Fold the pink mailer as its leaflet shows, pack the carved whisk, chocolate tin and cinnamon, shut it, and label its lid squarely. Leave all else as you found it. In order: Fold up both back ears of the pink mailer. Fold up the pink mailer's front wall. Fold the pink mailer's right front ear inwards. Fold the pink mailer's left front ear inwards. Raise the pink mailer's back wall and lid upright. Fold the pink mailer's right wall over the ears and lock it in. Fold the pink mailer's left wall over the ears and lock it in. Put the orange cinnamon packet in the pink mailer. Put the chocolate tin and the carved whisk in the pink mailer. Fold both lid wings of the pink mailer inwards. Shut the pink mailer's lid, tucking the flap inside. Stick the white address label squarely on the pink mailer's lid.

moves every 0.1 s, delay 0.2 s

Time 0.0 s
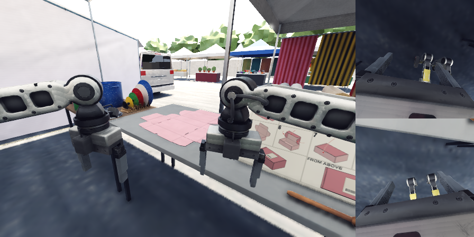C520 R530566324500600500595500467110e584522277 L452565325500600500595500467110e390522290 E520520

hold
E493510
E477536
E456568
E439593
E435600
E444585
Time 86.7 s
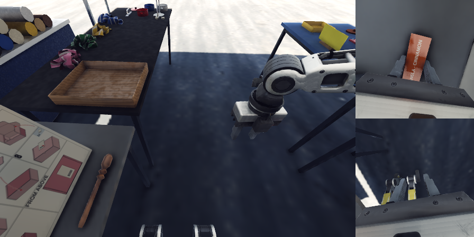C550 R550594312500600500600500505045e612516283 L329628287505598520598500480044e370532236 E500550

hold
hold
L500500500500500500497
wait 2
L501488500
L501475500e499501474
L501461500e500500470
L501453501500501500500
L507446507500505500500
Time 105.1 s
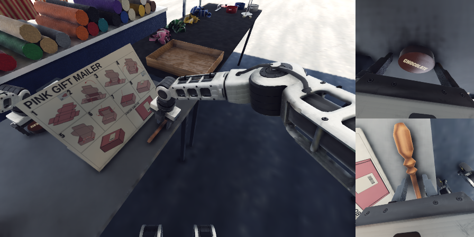C550 R483626348485599509585517450038e547544307 L345627348463591516458499409106e387545278 E500550

R500500500500500500497 L500500500500500500497
hold
R500500500500500500497 L500500500500500500497
hold
R500500500500500500497 L500500500500500500497
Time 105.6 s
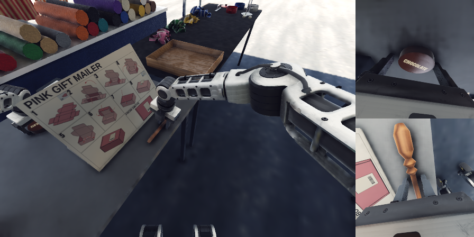C550 R483626348485599509585517450032e547544307 L345627348463591517458500409100e387545278 E500550

L500500500
R500500500500500500497 L500500500500500500497
hold
R500500500500500500497 L500500500500500500497
hold
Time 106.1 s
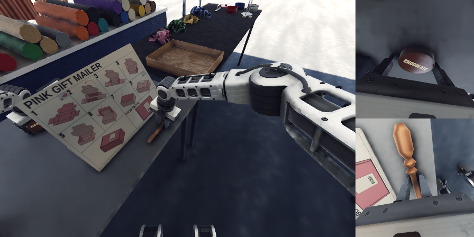C550 R483626348485599509585517450023e547544307 L345627348463591517458499409091e387545278 E500550

R500500500500500500497 L500500500500500500497
hold
R500500500500500500497 L500500500500500500497
hold
R501500500500500500497 L500500500500500500497
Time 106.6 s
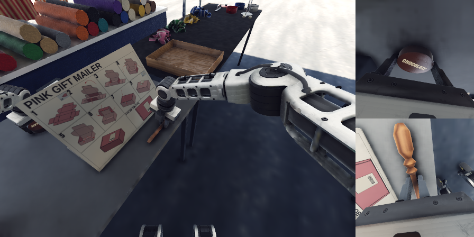C550 R483626348485599509585517450017e547544307 L345627348463591517458499409085e387545278 E500550

hold
R500500500500500500497
hold
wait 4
R500500499
hold
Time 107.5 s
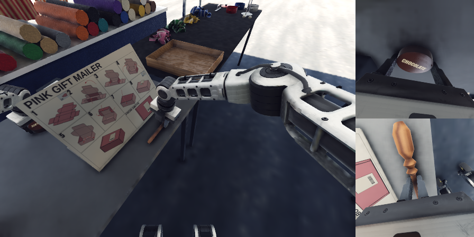C550 R483626348485599509585517450013e547544307 L345627348463591517458499409083e387545278 E500550

R500500500
hold
hold
R500487500 L500487500
R500473499 L500472500
R502458498500499500500e512470505 L502454500501499499500
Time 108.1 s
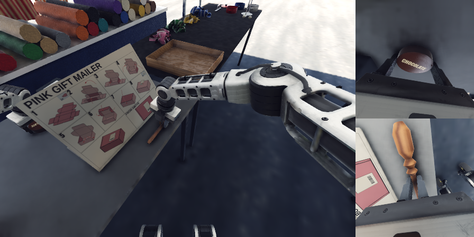C550 R483626348486599509585517450013e547544307 L345627348463591516458499409083e387545278 E500550

R505452493500495500500e517468505 L507444499500498499500
R514462483501485498500e528472502 L518442496500493497500
R523478471501474497500e533481501 L531445493500488495500
R527487466500469496500e534484498 L537446492500486493500e494488493
R528490464500468496500 L539447491500486493500
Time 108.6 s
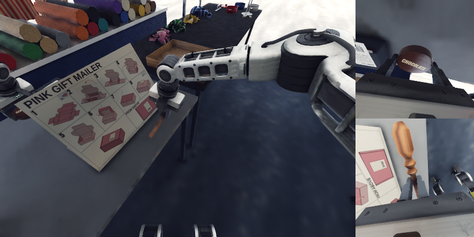C550 R487606343486599508592516464013e555531309 L350601347465592514465501406083e380534270 E500550

R528491464501468496500e518493496 L539448491500485493500e498478496
R529491463501468496500e529487493 L540448492500485493500e501476501
R530490464500468496500e529486492 L540447492500486493500e503480503
R530491464500468496500e526487491 L540448491500486493500
R529491464500468496500 L541447492500485493500
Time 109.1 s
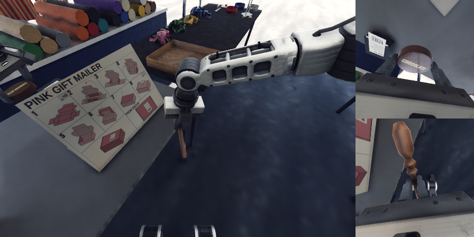C550 R502601324490599502597509521013e572523307 L371573342473596507491505401083e378524267 E500550

R529491464500468496500 L544451491500485493500
R529490464501468496500 L552463490500485493500
R528491466501469496500 L558477488500484492500
R524492471500474496500 L563493487499484492500e507494509
R519494478500480497500e512491491 L565505486499485493500
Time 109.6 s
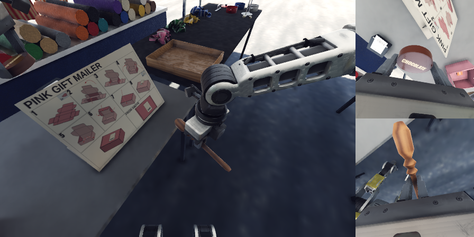C550 R518595305497600500569502572013e587517302 L395549337484599502518505402083e381516270 E500550

R510497487500488498500 L566511486500485493500
R503499495 L565511486500486493500
L556510488500488493500
R500500501 L544507491500490494500
L525504494
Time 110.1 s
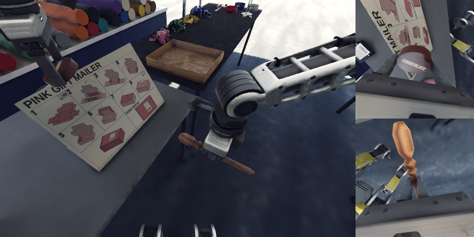C550 R525593297500600500549500587013e592513298 L428551330496600500544502410083e385515276 E500550

L510502498
hold
hold
B499500499
B492500493
B479500481
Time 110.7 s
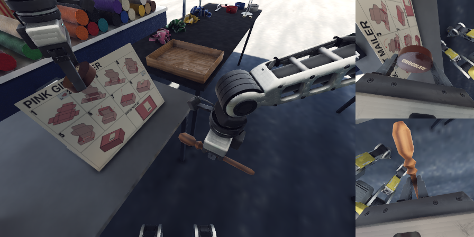C550 R525593297501600500549500587013e592513298 L437553328500600500550500414083e387515279 E500550

B465501466
B453502454
R501499498 L501498499 B444503446
B439503442
B439503441
